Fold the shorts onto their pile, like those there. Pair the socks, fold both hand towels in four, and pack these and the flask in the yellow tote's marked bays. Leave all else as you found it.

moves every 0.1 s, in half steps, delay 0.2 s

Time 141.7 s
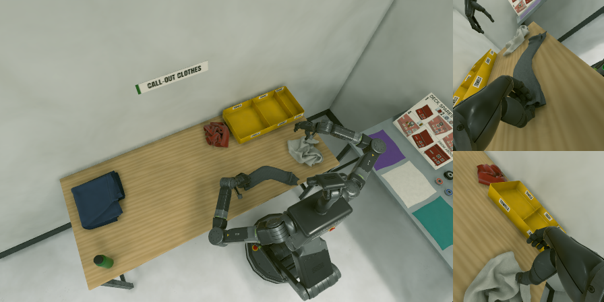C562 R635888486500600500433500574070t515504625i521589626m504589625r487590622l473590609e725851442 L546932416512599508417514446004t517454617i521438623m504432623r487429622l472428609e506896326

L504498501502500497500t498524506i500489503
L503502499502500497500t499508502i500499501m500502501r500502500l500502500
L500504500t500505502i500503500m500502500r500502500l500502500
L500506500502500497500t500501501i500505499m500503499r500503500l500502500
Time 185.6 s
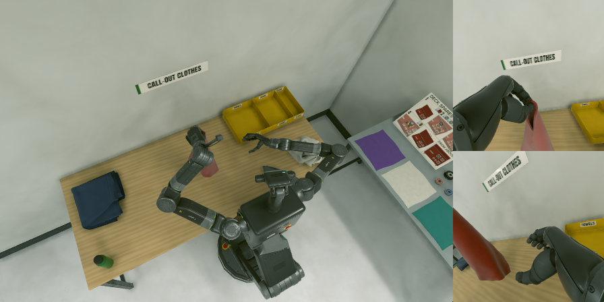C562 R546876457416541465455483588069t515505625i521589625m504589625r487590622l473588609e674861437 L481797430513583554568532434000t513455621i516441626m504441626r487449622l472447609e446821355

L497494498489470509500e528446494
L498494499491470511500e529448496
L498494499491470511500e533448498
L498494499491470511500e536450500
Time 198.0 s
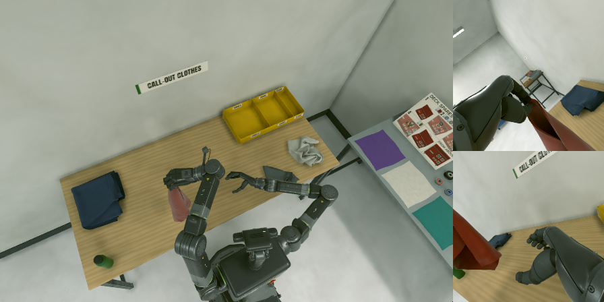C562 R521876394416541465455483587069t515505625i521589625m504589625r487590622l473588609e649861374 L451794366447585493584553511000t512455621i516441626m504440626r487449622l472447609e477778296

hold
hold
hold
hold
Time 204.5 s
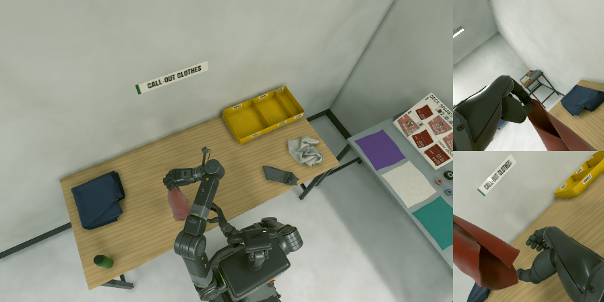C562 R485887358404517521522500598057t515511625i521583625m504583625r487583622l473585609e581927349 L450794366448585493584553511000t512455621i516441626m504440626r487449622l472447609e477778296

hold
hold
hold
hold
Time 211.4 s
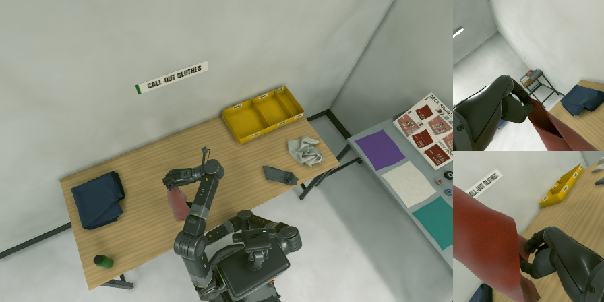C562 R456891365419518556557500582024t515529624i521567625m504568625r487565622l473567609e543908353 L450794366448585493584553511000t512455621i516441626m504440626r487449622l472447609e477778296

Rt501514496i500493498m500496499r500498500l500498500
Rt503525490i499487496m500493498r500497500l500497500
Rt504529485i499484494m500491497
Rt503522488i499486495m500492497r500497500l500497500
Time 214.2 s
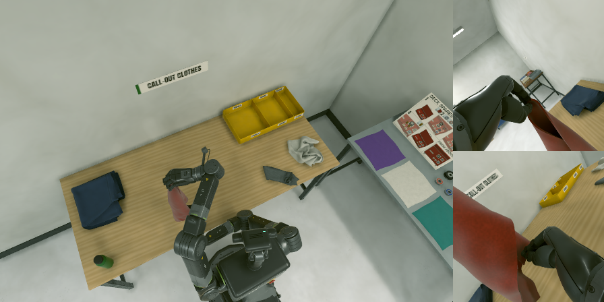C562 R456891365419518556557500582000t514551623i522551626m503547625r487547622l473549610e543908353 L450794366448585493584553511000t512455621i516441626m504440626r487449622l472447609e477778296

hold
hold
R506498494
R511498488500498500500t505528485i496480491m502492495r500501500l500501500
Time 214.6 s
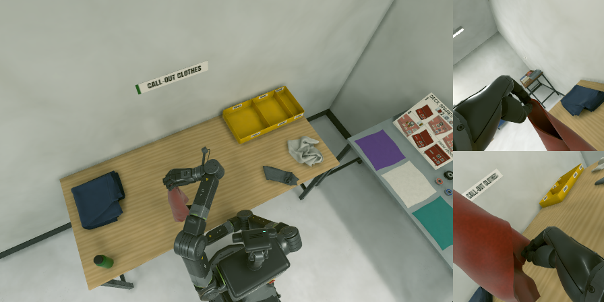C562 R456891365419518556557500582000t514551623i522551626m503547625r487547622l473549610e543908353 L450794366448585493584553511000t512455621i516441626m504440626r487449622l472447609e477778296

R512498482500496500500t503507496i498493496m501501498r500506500l500504500
R513498480502494501500t501497501i498497499m500502500r500503500l500503500
R514498478502492501500t500489501i499505501m499507501r500507500l500506500
R514500478500492500500t501493501i499500499m499504501r500502500l500503500
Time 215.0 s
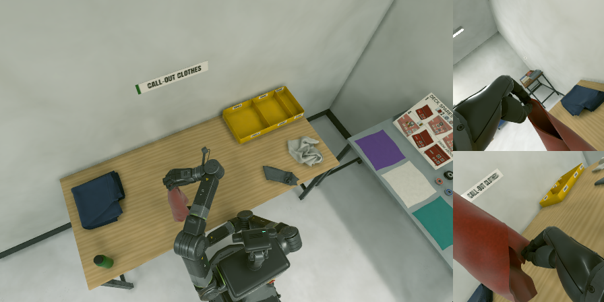C562 R458890362418518554555500584000t514548624i522552626m505548624r487551622l473552609e545909352 L450794366448585493584553511000t512455621i516441626m504440626r487449622l472447609e477778296

R513498480500494500500t500489501i499503499m500509501r500506500l499507500
R509498482500496500500t500494501i499501499m500505501r500501500l500501500
R507498486500496500500t500489502i500507500m500510502r500505500l500506500e501500503
R507498486t501497500i500502499m500503500r500501500l500501500e501498503
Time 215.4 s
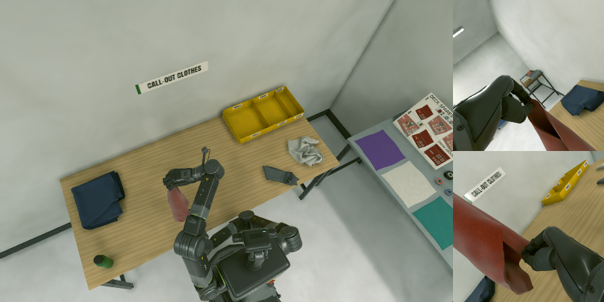C562 R460891357415518550551500586000t514540624i521554626m504554625r487556622l472557609e547911352 L450794366448585493584553511000t512455621i516441626m504440626r487449622l472447609e477778296

R508498488500498500500t501493500i500506500m500507500r500506500l500506500
R505498489500498500500t500498500i500501500m500501500r500502500l500501500
R505498489500496500500t500493500i500506500m500506500r500506500l500506500
R504496491t500498500i500502500m500502500r500502500l500502500
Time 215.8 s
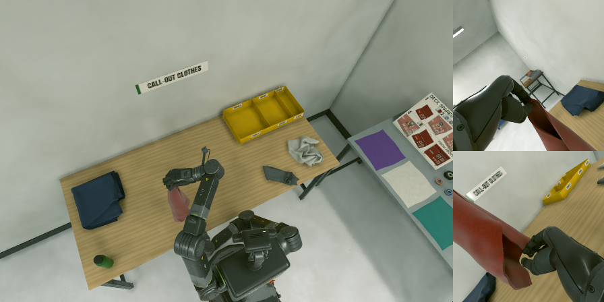C562 R461891355414518549549500587011t515534624i521559626m504560625r487560622l473562610e547911352 L450794366448585493584553511000t512455621i516441626m504440626r487449622l472447609e477778296

R504498493t500493500i500507500m500507500r500507500l500507500
R502498494500498500500t500498500i500502500m500502500r500502500l500502500
Rt500493500i500507500m500507500r500507500l500507500
R501498498499498502500t500490500i500510500m500510500r500510500l500510500
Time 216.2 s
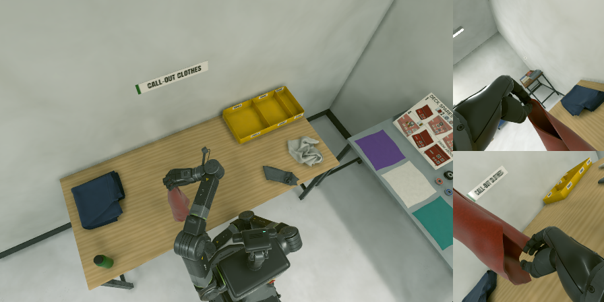C562 R461890353413518547548500588022t515529624i521565625m504565625r487566622l473568610e547911352 L450794366448585493584553511000t512455621i516441626m504440626r487449622l472447609e477778296

Rt500485500i500515500m500515500r500512500l500513500
Rt500485500i500514500m500514500r500513500l500512500
Rr500510500
Rl500505499
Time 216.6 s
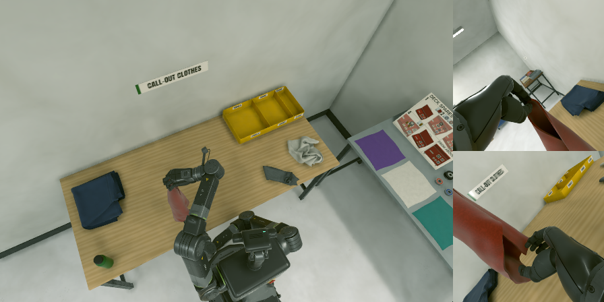C562 R461890353413517546547500588051t515514625i521580626m504580625r487579622l473582610e547911352 L450794366448585493584553511000t512455621i516441626m504440626r487449622l472447609e477778296

hold
hold
Rl500501500
hold
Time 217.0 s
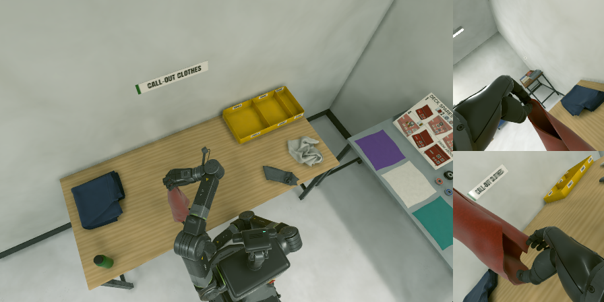C562 R461890353413517546547500588060t515509624i521584626m504584625r487585622l473586609e547911352 L450794366448585493584553511000t512455621i516441626m504440626r487449622l472447609e477778296

hold
hold
hold
hold
hold
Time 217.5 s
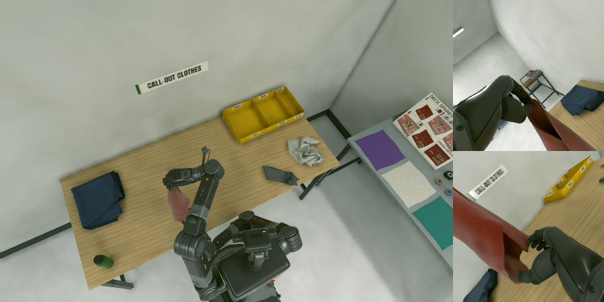C562 R461890353413517546547500588060t515509624i521584626m504584625r487585622l473587609e547911352 L450794366448585493584553511000t512455621i516441626m504440626r487449622l472447609e477778296

hold
hold
hold
hold
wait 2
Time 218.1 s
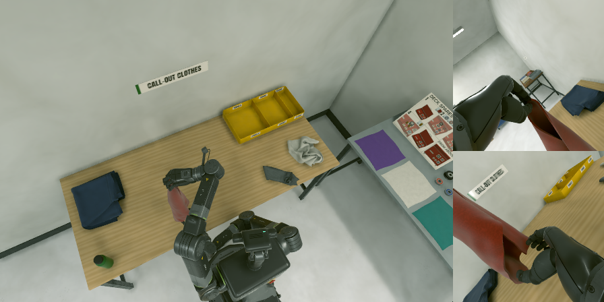C562 R461890353413517546547500588060t515509624i521584626m504584625r487585622l473587609e547911352 L450794366448585493584553511000t512455621i516441626m504440626r487449622l472447609e477778296

hold
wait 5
R503498502t500499500i500502500m500502500r500502500l500501500
R504498505500502500500t500498500i500503500m500503500r500503500l500502500
R503498509t500496500i500505500m500505500r500504500l500503500
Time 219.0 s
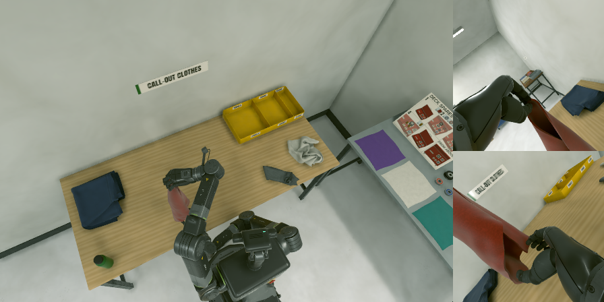C562 R461890353413517546547500588061t515509624i521584626m504584625r487585622l473587609e547911352 L450794366448585493584553511000t512455621i516441626m504440626r487449622l472447609e477778296

R502498511500504500500t500497500i500503500m500502500r500502500
R502498516t500494500i500505500m500505500r500505500l500504498
R499498519500504500500
R498498525500506500500
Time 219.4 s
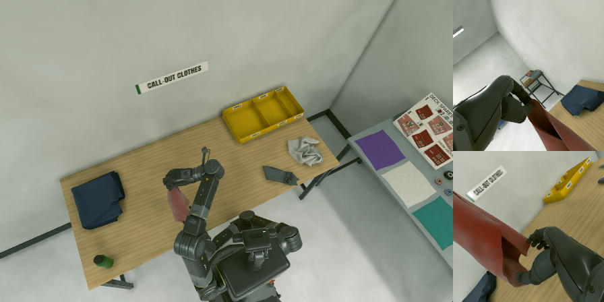C562 R461890356414518548549500587070t515504624i522589626m504589625r487590622l473591609e548911353 L450794366448585493584553511000t512455621i516441626m504440626r487449622l472447609e477778296

R494498527500506500500e496492509
R492498531500506500500e495490511
R490498534502506501500e496490509
R491498532500504500500
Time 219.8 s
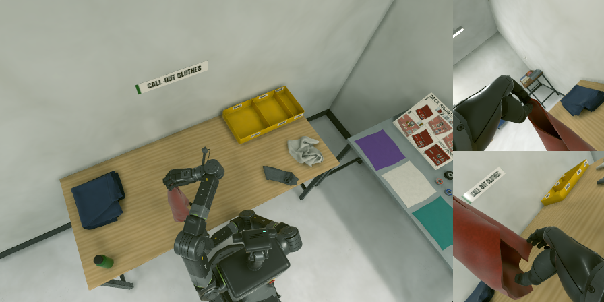C562 R459890363416518552553500585076t515501624i522592626m504592625r487593622l473590609e547910354 L450794366448585493584553511000t512455621i516441626m504440626r487449622l472447609e477778296

R493498532500502500500
R495498530e501490517
R494496527e500484522
R494496520e498482521
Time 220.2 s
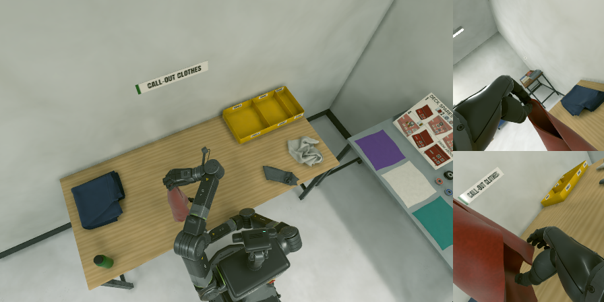C562 R458891369417517553554500584076t515501624i522592626m504592625r487593622l473590609e547908357 L450794366448585493584553511000t512455621i516441626m504440626r487449622l472447609e477778296

R497498515e498484518
R500500507
hold
hold
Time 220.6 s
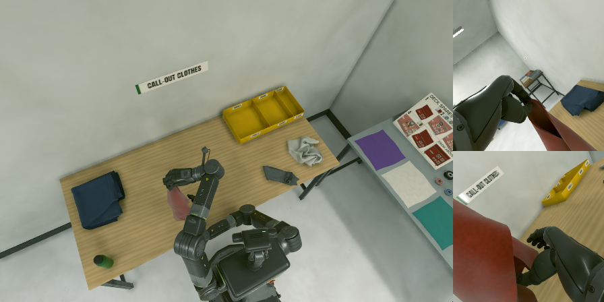C562 R456891372417517553554500584076t515501624i522592626m504592625r487593622l473590609e547905360 L450794366448585493584553511000t512455621i516441626m504440626r487449622l472447609e477778296

hold
hold
R501496498
R502496497
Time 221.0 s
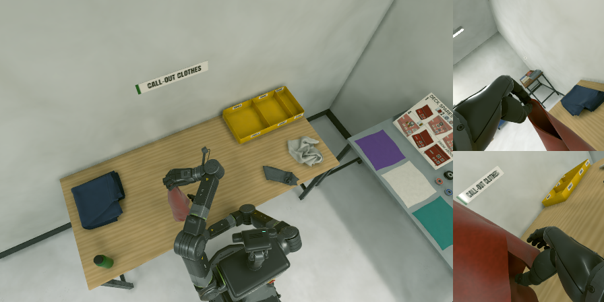C562 R456891372417517553554500584076t515501624i522592626m504592625r487593622l473590609e547905360 L450794366448585493584553511000t512455621i516441626m504440626r487449622l472447609e477778296

hold
hold
hold
hold
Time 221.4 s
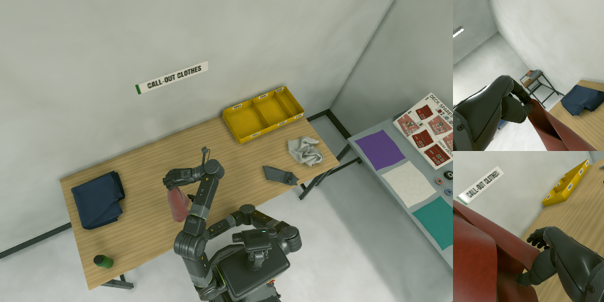C562 R456890372417517553554500584076t515501624i522592626m504592625r487593622l473590609e547905360 L450794366448585493584553511000t512455621i516441626m504440626r487449622l472447609e477778296

hold
hold
hold
hold
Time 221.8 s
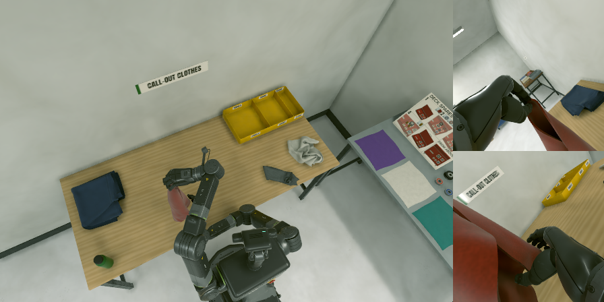C562 R456890372417517553554500584076t515501624i522592626m504592625r487593622l473590609e547905360 L450794366448585493584553511000t512455621i516441626m504440626r487449622l472447609e477778296

hold
hold
hold
hold
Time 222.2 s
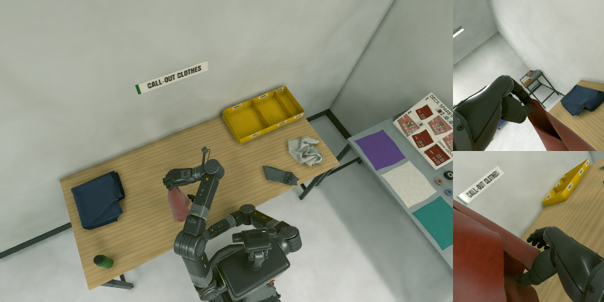C562 R456890372417517553554500584076t515501624i522592626m504592625r487593622l473590609e547905360 L450794366448585493584553511000t512455621i516441626m504440626r487449622l472447609e477778296

hold
hold
hold
hold
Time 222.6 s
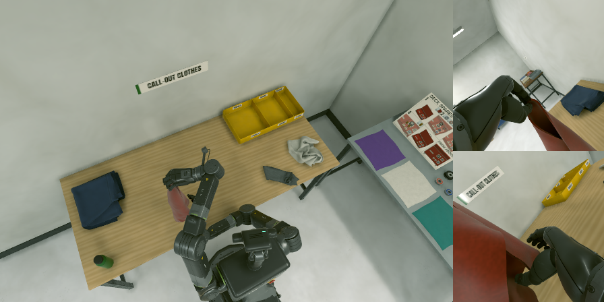C562 R456890372417517553554500584076t515501624i522592626m504592625r487593622l473590609e547905360 L450794366448585493584553511000t512455621i516441626m504440626r487449622l472447609e477778296

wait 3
Rr500498500l499502500
Rt500508500i499497500m500498500
Rt500502500i499498500
Rt500509500i500495500m500496500
Rt500499500i500501500m500499500l500498501
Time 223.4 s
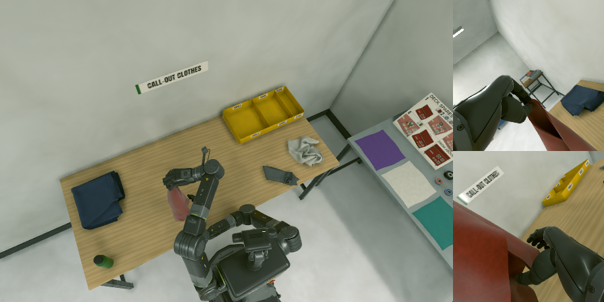C562 R456890372417517553554500584068t515506625i521589626m504590625r487591622l472592608e547905360 L450794366448585493584553511000t512455621i516441626m504440626r487449622l472447609e477778296

R501498498t500502500i500499500m500499500r500497500
Rt500509500i500495500m500496500r500492500l500493501
Rt500501500i500498500m500497500r500498500l500497501
R501498498t500506500i500497500m500497500r500495500l500496500
Rt501516498i500491500m500494500r500495500l500496500
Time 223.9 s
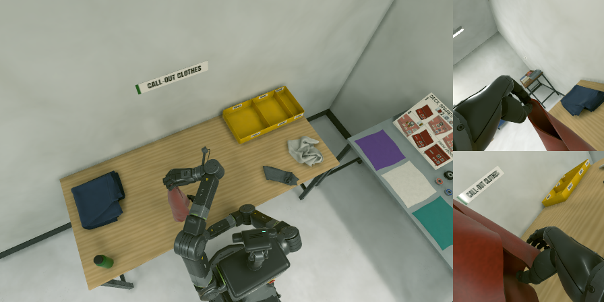C562 R456890372417517553554500584059t515512625i521585626m504586625r487585622l472587610e547905360 L450794366448585493584553511000t512455621i516441626m504440626r487449622l472447609e477778296

Rt502525496i500486499m500492499
Rt501520496i500487499m500491499r500494500l500495499
R502496497t500509498i500493499m500494499r500494500l499496500
Rt499495501i500501500m500498500r500497500l500498500
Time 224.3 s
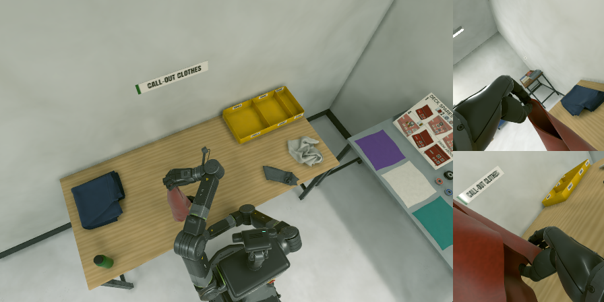C562 R456890372417517553554500584027t516533622i521572625m504578624r487580622l473581610e547905360 L450794366448585493584553511000t512455621i516441626m504440626r487449622l472447609e477778296

R501498498t499483503i500507501m500503501r500502500l500502500
Rt499479503i500509501m500505501r500505500l500504500
R501498498
hold
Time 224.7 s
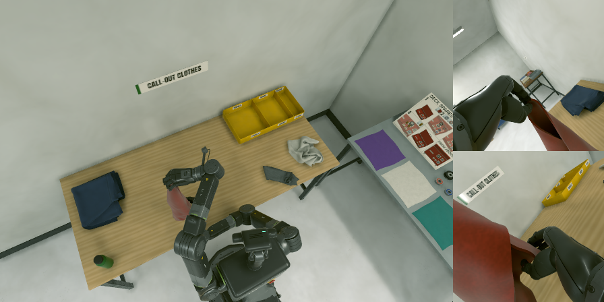C562 R456890372417517553554500584038t515524623i521575625m504577625r487578622l473580609e546905360 L450794366448585493584553511000t512455621i516441626m504440626r487449622l472447609e477778296

hold
Ri500501500
Rt500502500i500499500r500496500l500497500
Rt500508500i500496500m500499500r500493500l500493500
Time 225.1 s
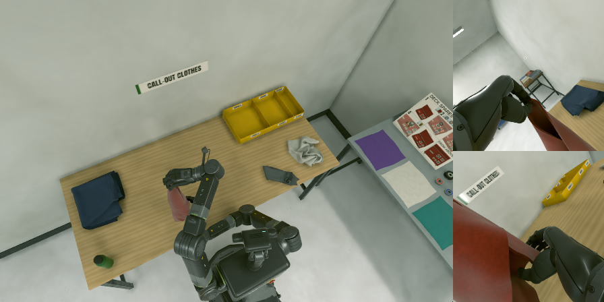C562 R456890371417517553554500584052t515513624i521580626m504580625r487581622l472583609e546905360 L450794366448585493584553511000t512455621i516441626m504440626r487449622l472447609e477778296

Rt501514498i500493499m500497499
R501498498t501517497i500491498m500495499r500496500l500496500
Rt501513497i500492498m500494499r500496500l500496500
Rt500505499i500496500m500495500r500496500l500496500
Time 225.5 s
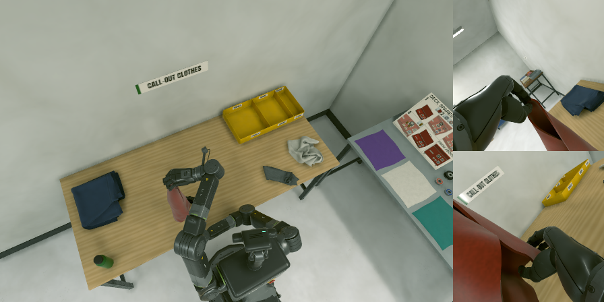C562 R456890371417517553554500584037t515524623i521574625m504578625r487575622l472577609e546905360 L450794366448585493584553511000t512455621i516441626m504440626r487449622l472447609e477778296

Rt500498501i500499501r500496500l500496500
R501498498r500496500l500496500
Rm500498500r500496500l500496500
Ri500499500
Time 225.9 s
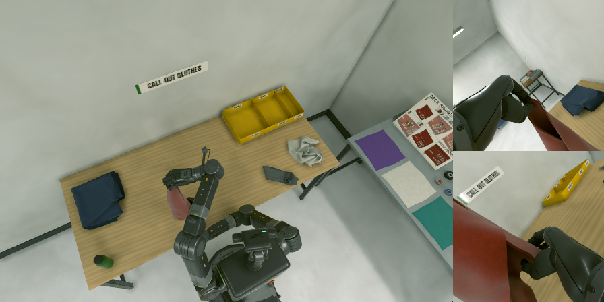C562 R456890371417517553554500584025t516531622i521569625m504572624r487570622l472572609e546905359 L450794366448585493584553511000t512455621i516441626m504440626r487449622l472447609e477778296

R501496498
Rt500508499i500495499m500497500r500499500l500499500
R502498497t501516496i500491498m500495499
R502498497t502522493i500488497m500493499r500498500l500498500
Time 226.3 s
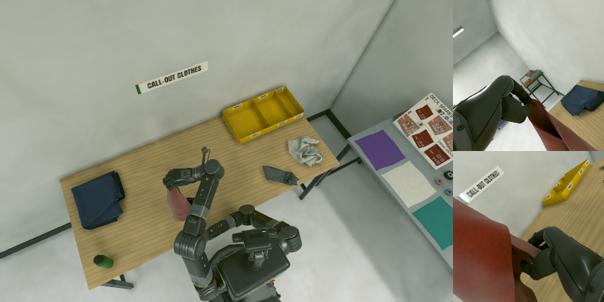C562 R456890371417517553554500584025t516530623i521568625m504571624r487566622l472569609e546905359 L450794366448585493584553511000t512455621i516441626m504440626r487449622l472447609e477778296

Rt502520491i500488496m500492498r500497500l500497500
R501498498t501510496i500493498m500494499r500496500l500496500
Rt500507498r500496500l500496500
R501498498t500505499i499493499m500499501r500497500l500496500
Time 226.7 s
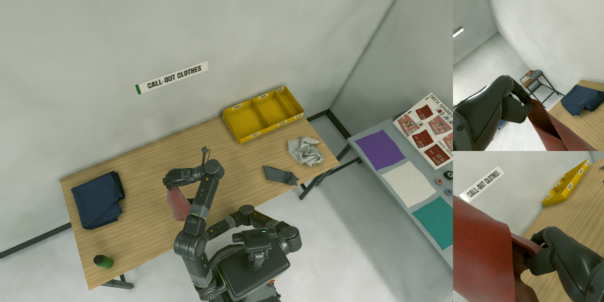C562 R456890371417517553554500584000t517546619i521560623m504561623r487563622l472565610e546905359 L450794366448585493584553511000t512455621i516441626m504440626r487449622l472447609e477778296

Rt501508497i499491498m500497500r500497500
R501498498i499490498r500497500l500497500
Rt501514494i499487496m500495499r500497500l500497500
R501498498t502515493
